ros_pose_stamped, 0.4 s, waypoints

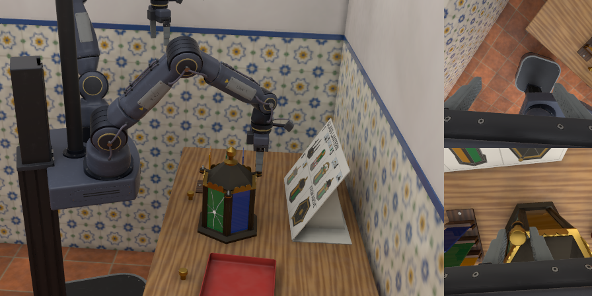R 530 -278 206, 0 0 -100, -34 -94 0, 35. L 341 349 471, 0 0 -100, 22 -98 0, 110. Camera -126 -1804 1040, 30 86 -43, 95 -31 4
right_pose: {position: {x: 0.5301, y: -0.2785, z: 0.2057}, orientation: {x: -0.985, y: 0.175, z: 0.000, w: 0.001}}
right_gripper: {position: 0.0347}
left_pose: {position: {x: 0.3414, y: 0.3492, z: 0.4715}, orientation: {x: 0.994, y: 0.109, z: -0.002, w: 0.001}}
left_gripper: {position: 0.1100}

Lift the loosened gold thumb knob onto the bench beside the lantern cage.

right_pose: {position: {x: 0.5307, y: -0.2786, z: 0.2062}, orientation: {x: -0.783, y: 0.622, z: 0.000, w: 0.000}}
left_pose: {position: {x: 0.3413, y: 0.3491, z: 0.4712}, orientation: {x: 0.994, y: 0.109, z: -0.001, w: 0.001}}
